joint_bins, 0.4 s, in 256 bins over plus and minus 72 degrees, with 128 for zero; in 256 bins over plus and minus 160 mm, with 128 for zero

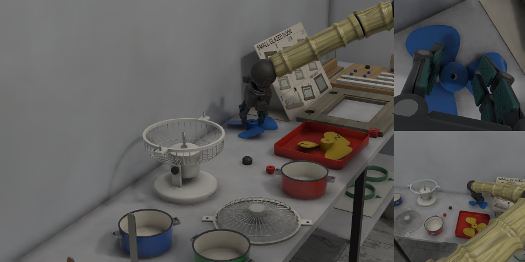R joints 125 63 32 94 -112 -63 -84, 778 -672 46, 27 -46 -84, -86 -51 0, 52. Torso joints 580. Camera 294 1286 822, 31 -87 -38, -95 -32 -2

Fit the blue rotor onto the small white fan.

128 128 128 128 128 128 127 80 128
